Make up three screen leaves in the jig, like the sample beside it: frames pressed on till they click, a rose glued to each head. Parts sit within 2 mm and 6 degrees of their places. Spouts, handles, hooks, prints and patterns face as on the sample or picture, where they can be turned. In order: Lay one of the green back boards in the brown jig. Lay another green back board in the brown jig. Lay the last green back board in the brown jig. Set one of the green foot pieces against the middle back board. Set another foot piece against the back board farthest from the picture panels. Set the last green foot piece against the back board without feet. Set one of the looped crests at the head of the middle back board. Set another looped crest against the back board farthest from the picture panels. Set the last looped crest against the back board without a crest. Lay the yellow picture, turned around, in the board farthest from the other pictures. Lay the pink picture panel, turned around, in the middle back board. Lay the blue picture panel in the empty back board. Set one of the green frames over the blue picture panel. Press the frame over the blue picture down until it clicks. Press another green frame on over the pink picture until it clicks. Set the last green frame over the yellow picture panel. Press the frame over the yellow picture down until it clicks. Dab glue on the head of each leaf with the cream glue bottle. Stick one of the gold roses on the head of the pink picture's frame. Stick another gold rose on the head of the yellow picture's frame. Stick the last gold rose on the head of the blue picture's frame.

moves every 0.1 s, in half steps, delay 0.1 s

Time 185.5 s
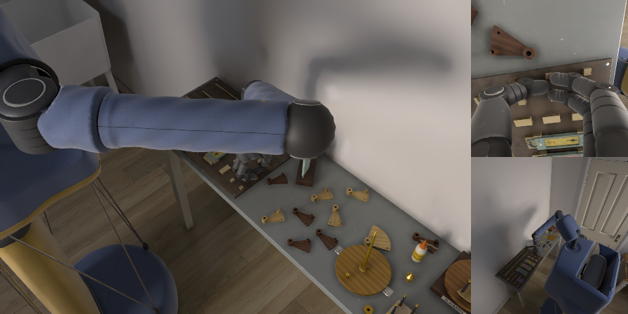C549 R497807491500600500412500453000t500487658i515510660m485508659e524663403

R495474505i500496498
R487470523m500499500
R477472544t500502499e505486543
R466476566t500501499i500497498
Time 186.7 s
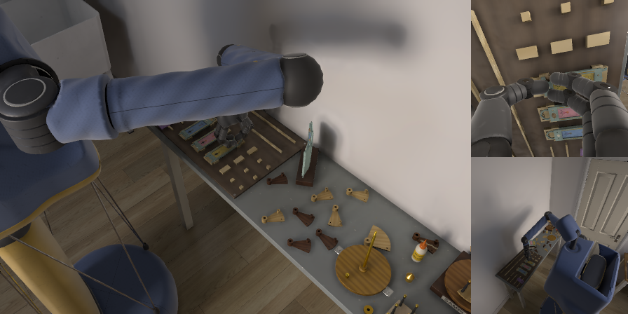C549 R481800527500600500411500455000t500488658i515510661m485507659e522662442

R488516519
R494512503
R498502502
hold
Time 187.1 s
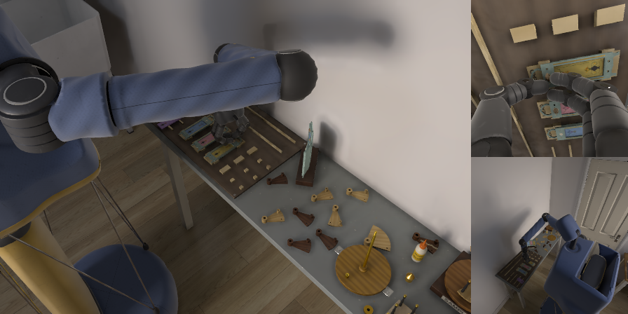C549 R478804532500600499411500455000t500488658i515510660m485507659e521665448

hold
R496500502
R494504501500498500500
R494506501
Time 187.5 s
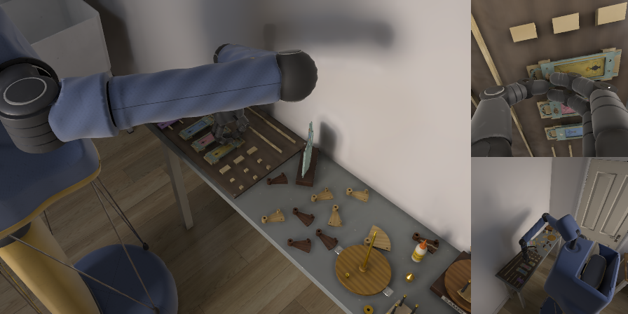C549 R478804532500600500411500455000t500488658i515510660m485507659e521665448

R496504502
R498502500
R498502500
hold
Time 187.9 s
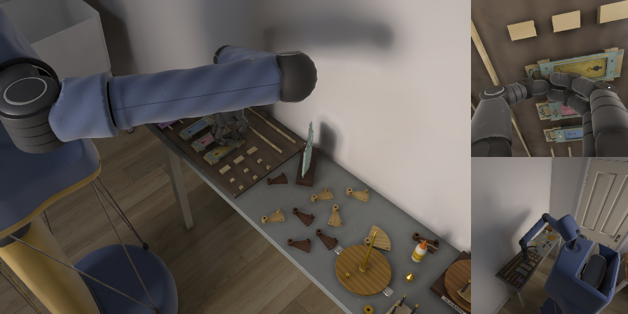C549 R478805532500600500411500454000t500488658i515510660m485507659e521666449

hold
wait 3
R498496500t500501500
Ri500499500
R498496502t500499500i500501500m500501500
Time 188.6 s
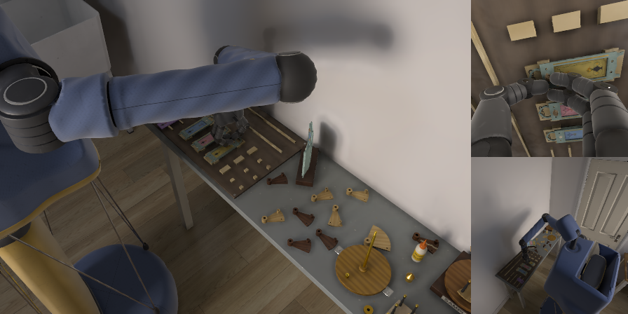C549 R478806532500600500411500454000t500487659i515510660m485507659e521667449

Rt500498500i500502500m500503500
Rt500496500i500504500m500504500
R496496500t500494500i500507500m500509501
hold
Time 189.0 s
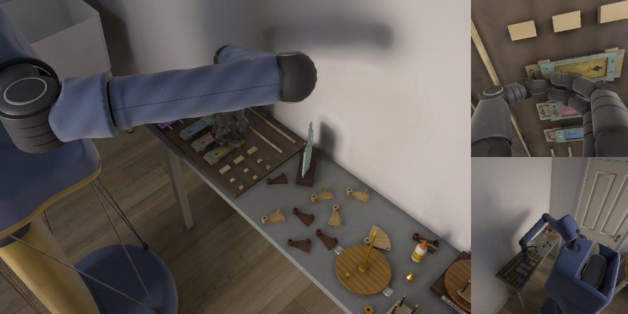C549 R478805532500600500411500454003t500486659i515511660m485509659e521667449

Rm500506501
Rm500503500
hold
hold
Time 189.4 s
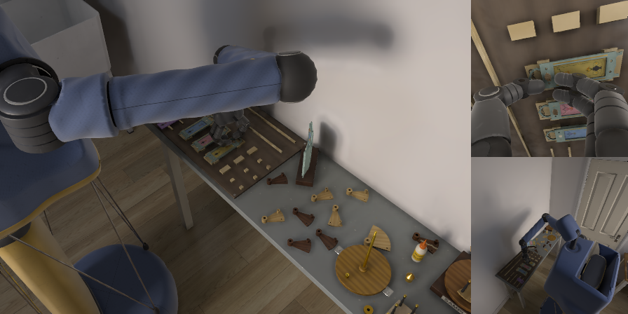C549 R477805532500600500411500454014t500481659i515517660m485517660e521666449

hold
R500486498
R505474493
R518470480500498500500
R534474466
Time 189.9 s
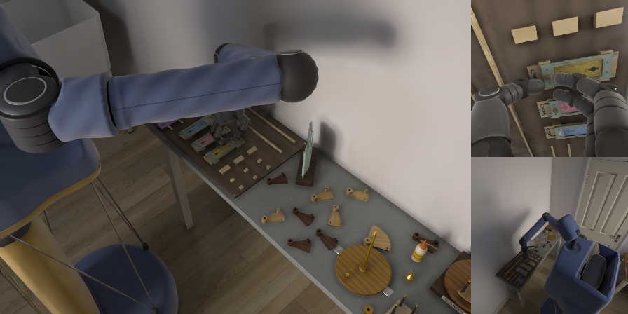C549 R478803531500600500411500454014t500481659i515517660m485517660e521665447

R550482450e512480435
R559486441e513480421
R564490439500498500500e512488419
R564494437e507494420
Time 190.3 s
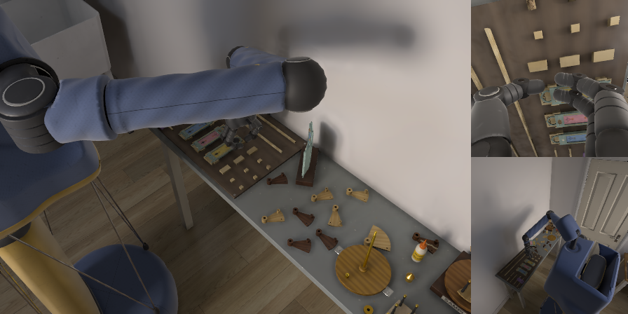C549 R490799520500600500412500453014t500481659i515517660m485517660e524660434

R564498437e505494424
R561502441e502498430
R552506450500498498500e501502444
R541510461e499504456
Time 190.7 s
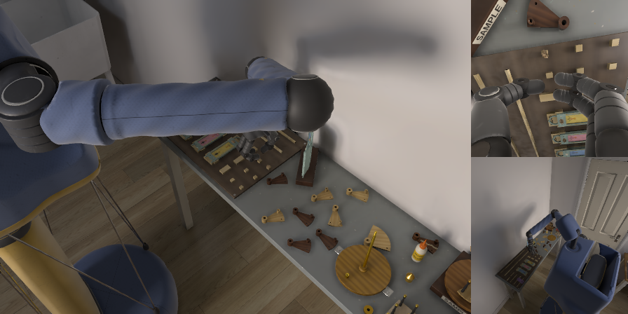C549 R505799507500600500412500453014t500481659i515517660m485517660e525658417

R525514475e501510474
R510516487e499512490
R502508496
hold
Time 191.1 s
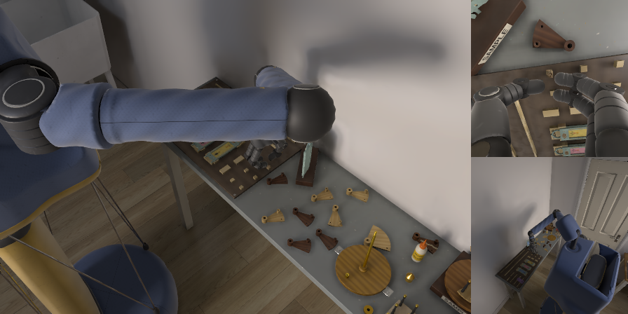C549 R510803502500600500412500452014t500481659i515517660m485517660e524659411

R498496500500500500500
hold
hold
R498504502
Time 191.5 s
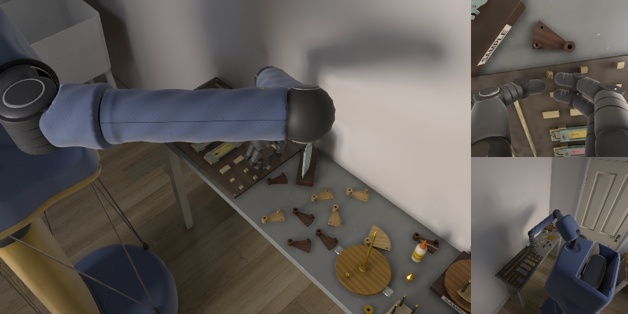C549 R510803502500600500412500452014t500481659i515517660m485517660e524659411

R498512502500502500500
R498514500
R498510500
R496506500
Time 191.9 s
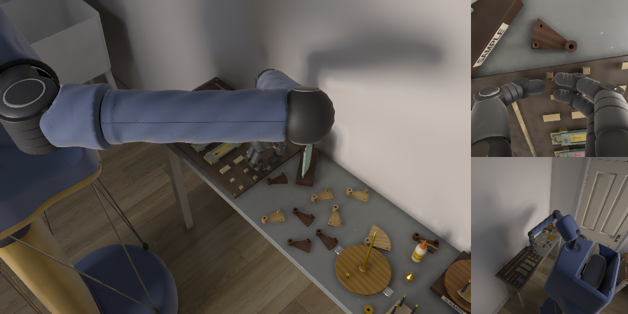C549 R510806502500600500412500453014t500481659i515517660m485517660e524661411

R496502500
hold
Rt500505500i500495500m500496500
Rt500506500m500495500
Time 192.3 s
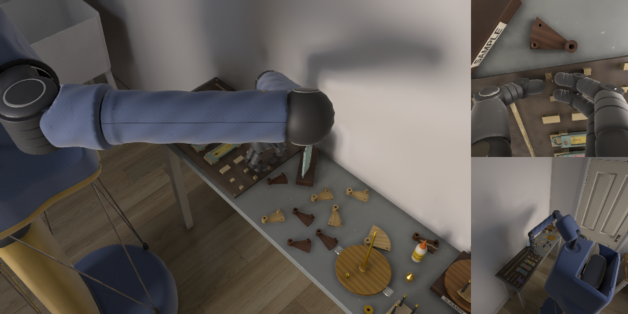C549 R510806502500600500412500453014t500481659i515517660m485517660e524662411

Ri500495500
Rt500504500i500494500m500495500
Rt500503500i500495500m500495500
Rt500503500i500495500m500495500
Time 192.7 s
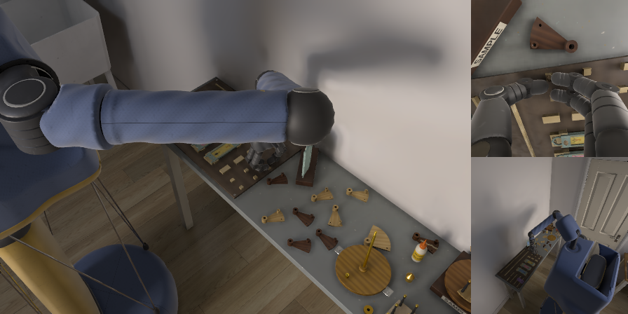C549 R510806502500600500412500453002t500487659i515511661m485512660e524662411

Rt500499500i500499499m500499500
Rt500501498i500498498m500500499
Rt500502498i500497497m500500499
R496486502
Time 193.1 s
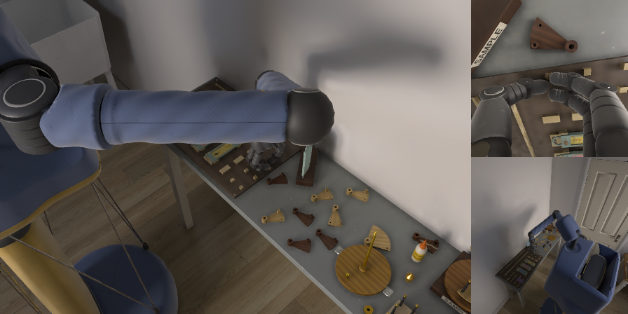C549 R510806502500600500412500453000t500487659i515510660m485509659e524662411

R491474507t500503499m500499500
R477468523t500502499i500497499
R459470539
R443474558e501494563
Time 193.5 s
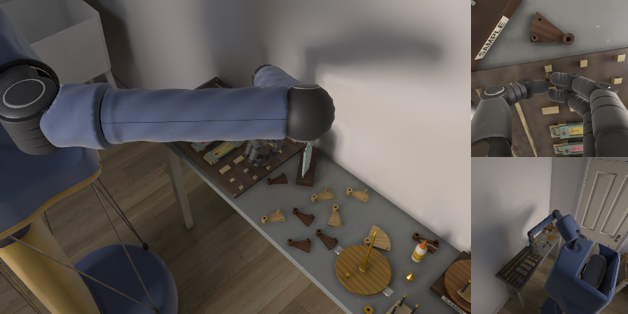C549 R507802505500600501412500453000t500488659i515510660m485508659e525660413

R433480569m500501500e499498578
R427484576500502500500e496504584
R425490576e494510586
R425492576e490508587
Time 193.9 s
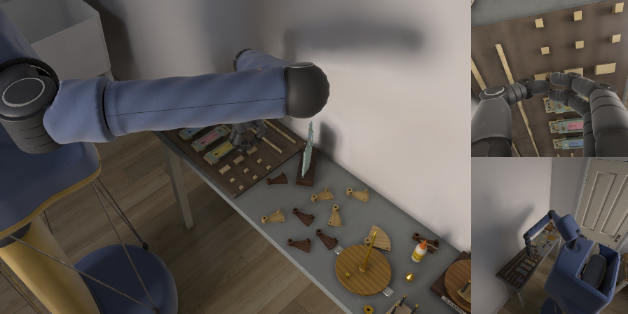C549 R492798520500600500411500454000t500488659i515510661m485509659e524659428

R425494574
R425494576
R425498576500502500500
R427500576e475514590
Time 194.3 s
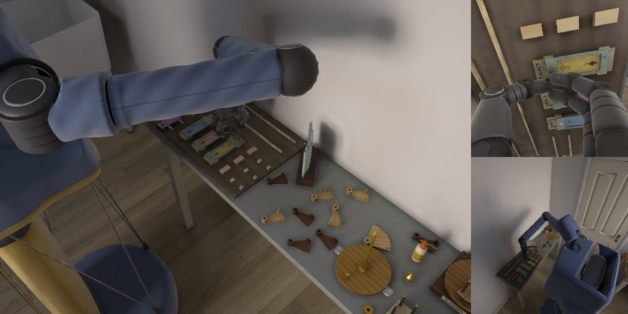C549 R477797536500600500411500454000t500488659i515510661m485509659e521661448

R427500576e471514589
R425504574e467518589
R427508570502502500500e466518583
R436512563e467524571
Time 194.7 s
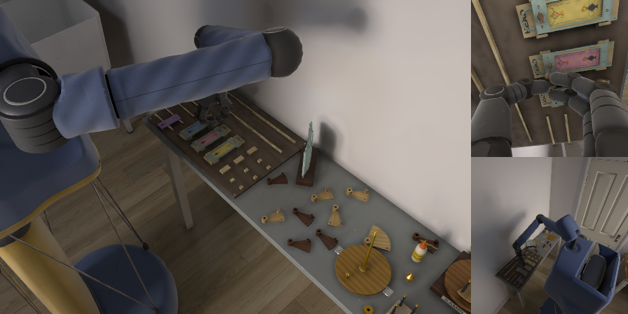C549 R461799552500600499411500455000t500488659i515510661m485509659e514664469

R449512552
R466518532
R482520514
R493512505
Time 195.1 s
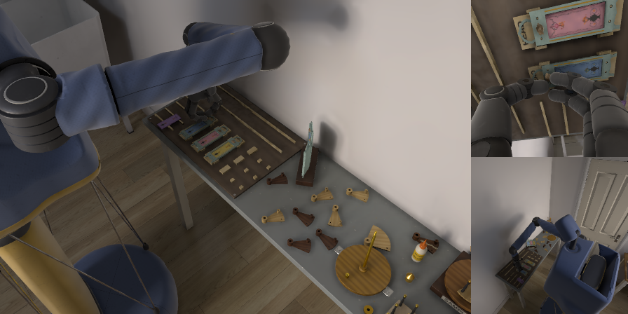C549 R452802561500600500411500455000t500488659i515510661m485509659e508669482

hold
hold
hold
R496502502
R494506503
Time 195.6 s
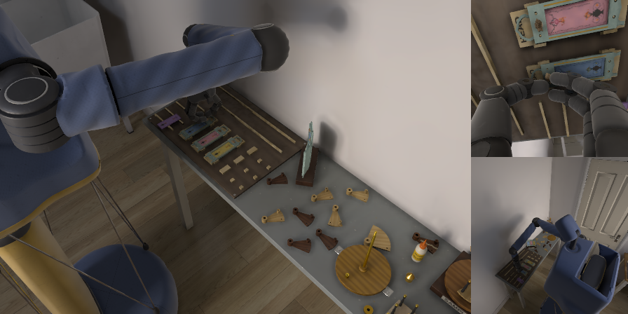C549 R452804562500600500411500455000t500488659i515510661m485509659e508670483

R494506503
R496504502
R498504500
hold
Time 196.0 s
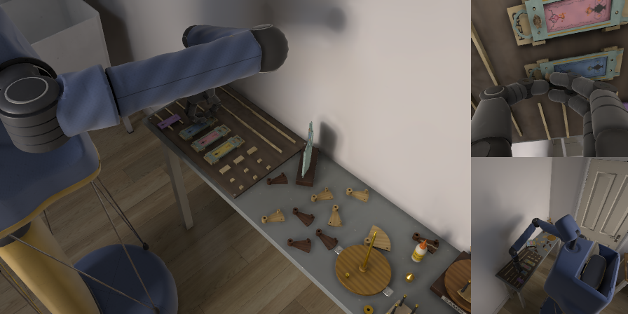C549 R451805562500600500411500455000t500488659i515510661m485509659e507671483

hold
R498502500
hold
R498500500m500499500
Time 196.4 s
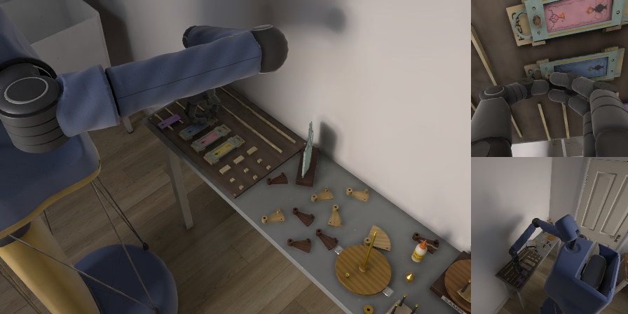C549 R451805562500600500411500455000t500487658i515510660m485509659e507672483

R498498500i500496498
Ri500497499
R498496500t500501500i500499500
Rt500499500i500501500m500502500
Rt500497500i500502500m500503500
Rt500496500i500504500m500505500
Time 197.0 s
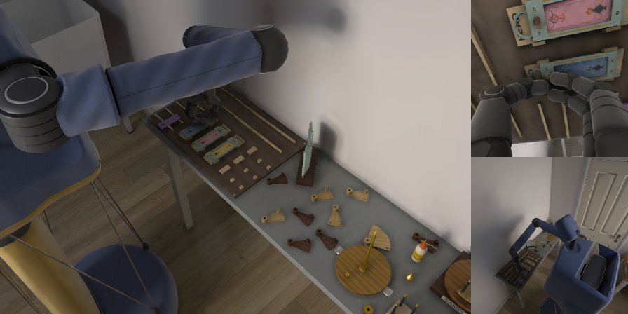C549 R451805562500600500411500455000t500487659i515510661m485508659e507671483

Rt500494500i500508500m500507500
Rt500496500m500506501
Rm500505501
Ri500501500
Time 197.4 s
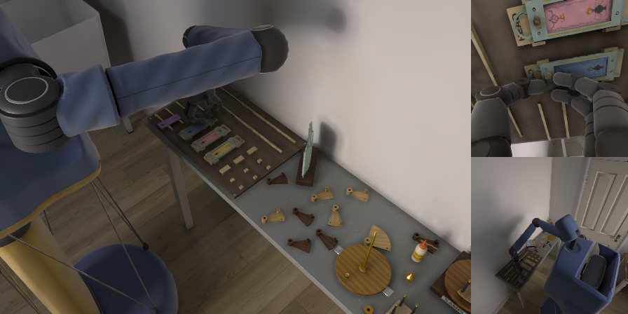C549 R451805562500600500411500455012t500482659i515516661m485515659e507671483

hold
hold
hold
R498484500
R498466500
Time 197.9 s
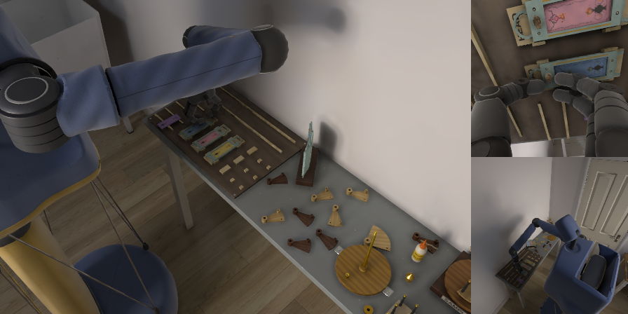C549 R451805562500600500411500455014t500481659i515517661m485517660e507671483

R501446494
R504434482t500496500i500504499m500504500
R513430461t500488500i500512499m500512500
R519432440t500482503i500520505m500520505e529448445
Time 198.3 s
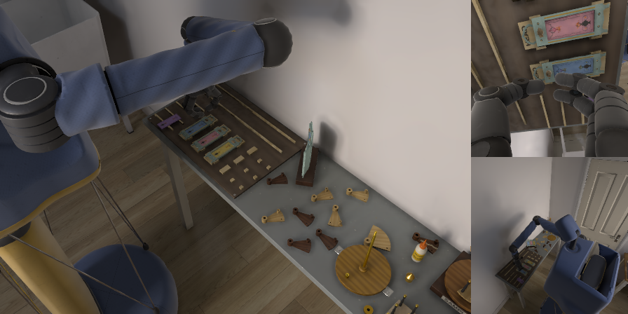C549 R452793559500600501411500455017t500479659i515519660m485519660e509665480

R527444425t500482511i500526518m500525518e528452431
R532458421498500500500t500474518i500523516m500523516
R529472427t500473514i500523510m500523510
R521478438t500471508i500522503m500523503
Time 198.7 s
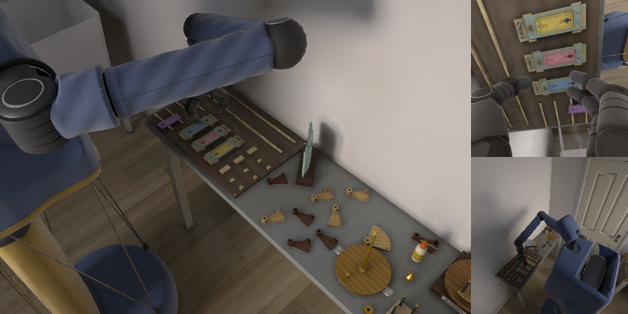C549 R459783543500600501411501455071t500453673i515547676m485547676e516655465

R513484455t500473502i500529502m500529502
R509486473t500470500i500532501m500532501
R503492488t500478499i500526500m500525500
hold
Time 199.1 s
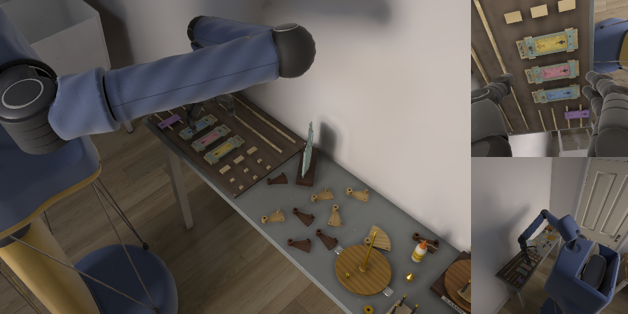C549 R462780534500600500411500455142t500417678i515582679m485582679e519652454

Rt500495500
Rt500498499
hold
hold
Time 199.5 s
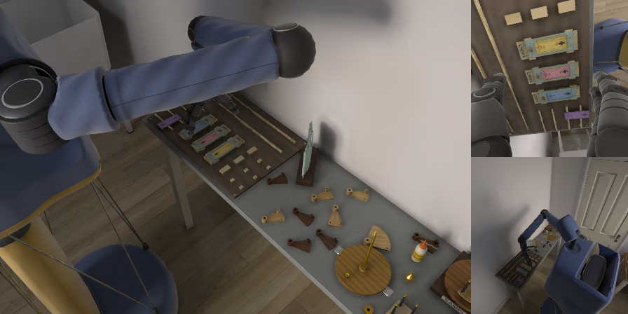C549 R462780534500600500411500455153t500409677i515591678m485590678e519652454

Rt500499500
hold
hold
hold
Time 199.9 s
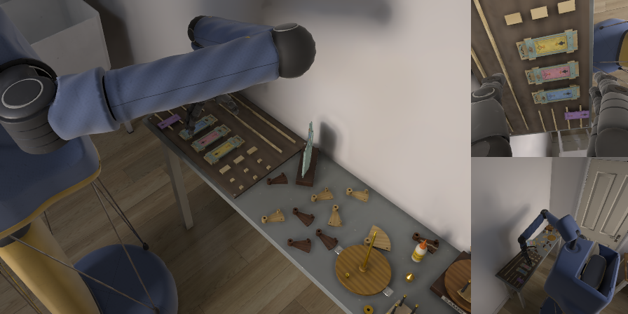C549 R462780534500600500411500455153t500407676i515591678m485590678e519652454

hold
hold
hold
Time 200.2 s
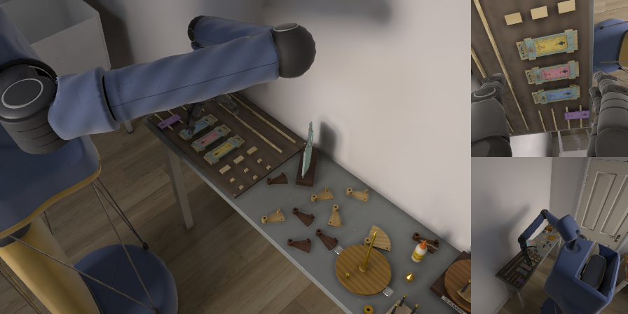C549 R462780534500600500411500455153t500408677i515591678m485590678e519652454

hold
hold
hold
hold
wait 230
done
